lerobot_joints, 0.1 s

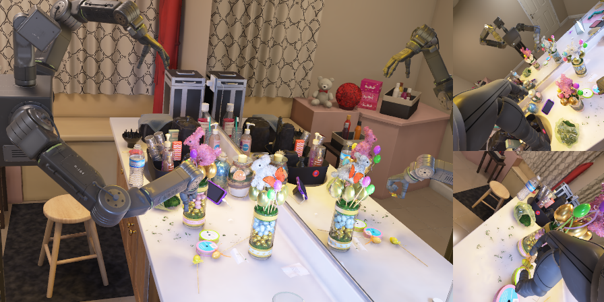R joints 47 35 -48 83 -100 69 125, 560 -132 163, 12 0 -99, 14 99 2, 17, tips 14 18 90, 14 60 91, 6 36 61, -8 34 54, -18 33 49. L joints 159 34 -124 101 115 -72 56, 470 130 599, 0 0 -100, -100 0 0, 81, tips 13 10 103, 18 -89 104, 3 -90 105, -11 -90 102, -24 -88 86. Torso joints 823. Camera 157 -1580 978, 32 87 -36, 95 -30 10
{"right_j1.pos": 47.0, "right_j2.pos": 34.6, "right_j3.pos": -47.7, "right_j4.pos": 83.1, "right_j5.pos": -100.3, "right_j6.pos": 68.7, "right_j7.pos": 125.1, "right_grip.pos": 22, "right_thumb_x.pos": 13.7, "right_thumb_y.pos": 18.3, "right_thumb_z.pos": 90.4, "right_index_x.pos": 13.9, "right_index_y.pos": 60.4, "right_index_z.pos": 90.8, "right_middle_x.pos": 5.5, "right_middle_y.pos": 36.4, "right_middle_z.pos": 61.2, "right_ring_x.pos": -8.5, "right_ring_y.pos": 34.3, "right_ring_z.pos": 53.9, "right_little_x.pos": -18.2, "right_little_y.pos": 33.3, "right_little_z.pos": 49.0, "left_j1.pos": 159.5, "left_j2.pos": 33.6, "left_j3.pos": -123.6, "left_j4.pos": 101.2, "left_j5.pos": 114.6, "left_j6.pos": -72.5, "left_j7.pos": 55.7, "left_grip.pos": 100, "left_thumb_x.pos": 12.6, "left_thumb_y.pos": 10.3, "left_thumb_z.pos": 103.3, "left_index_x.pos": 17.7, "left_index_y.pos": -89.0, "left_index_z.pos": 104.3, "left_middle_x.pos": 3.3, "left_middle_y.pos": -89.5, "left_middle_z.pos": 105.3, "left_ring_x.pos": -10.5, "left_ring_y.pos": -90.1, "left_ring_z.pos": 102.1, "left_little_x.pos": -23.7, "left_little_y.pos": -87.9, "left_little_z.pos": 85.8, "t1.pos": 822.8}

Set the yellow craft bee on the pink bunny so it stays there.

{"right_j1.pos": 59.2, "right_j2.pos": 35.4, "right_j3.pos": -53.9, "right_j4.pos": 79.7, "right_j5.pos": -92.7, "right_j6.pos": 71.6, "right_j7.pos": 132.9, "right_grip.pos": 21, "right_thumb_x.pos": 14.2, "right_thumb_y.pos": 18.9, "right_thumb_z.pos": 90.0, "right_index_x.pos": 13.9, "right_index_y.pos": 58.4, "right_index_z.pos": 91.8, "right_middle_x.pos": 5.5, "right_middle_y.pos": 36.5, "right_middle_z.pos": 60.6, "right_ring_x.pos": -8.5, "right_ring_y.pos": 34.3, "right_ring_z.pos": 53.4, "right_little_x.pos": -17.7, "right_little_y.pos": 33.4, "right_little_z.pos": 48.3, "left_j1.pos": 159.5, "left_j2.pos": 33.7, "left_j3.pos": -123.5, "left_j4.pos": 101.1, "left_j5.pos": 114.6, "left_j6.pos": -72.5, "left_j7.pos": 55.6, "left_grip.pos": 100, "left_thumb_x.pos": 12.6, "left_thumb_y.pos": 10.3, "left_thumb_z.pos": 103.3, "left_index_x.pos": 17.7, "left_index_y.pos": -89.0, "left_index_z.pos": 104.3, "left_middle_x.pos": 3.3, "left_middle_y.pos": -89.5, "left_middle_z.pos": 105.3, "left_ring_x.pos": -10.5, "left_ring_y.pos": -90.1, "left_ring_z.pos": 102.1, "left_little_x.pos": -23.7, "left_little_y.pos": -87.9, "left_little_z.pos": 85.8, "t1.pos": 822.3}
